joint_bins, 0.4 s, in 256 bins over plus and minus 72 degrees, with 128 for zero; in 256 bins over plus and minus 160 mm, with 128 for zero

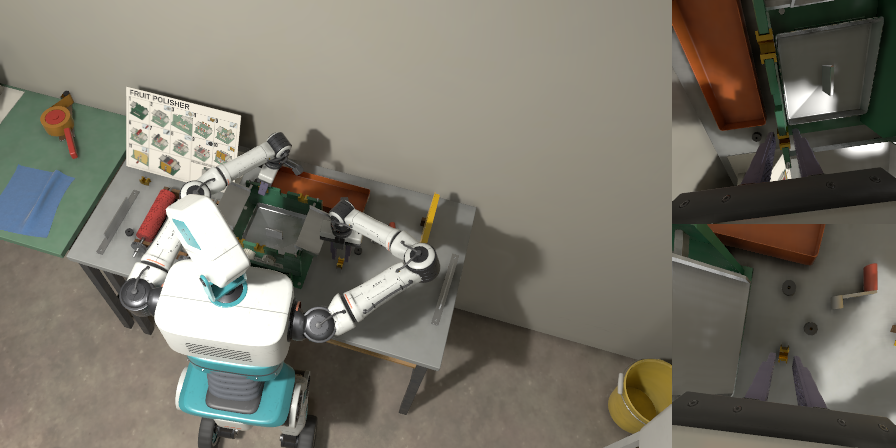R joints 116 54 -123 118 -81 74 63, 399 -250 63, 0 -1 -100, -9 -100 1, 31. L joints 100 -10 -105 36 -83 97 -55, 586 38 125, 4 26 -97, -99 15 0, 31. Torso joints 352. Base. Camera -559 -346 1832, 52 6 -85, 15 -99 2

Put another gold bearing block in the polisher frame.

125 128 127 129 124 125 128 63 131 127 129 125 129 131 126 63 128 128 128 128
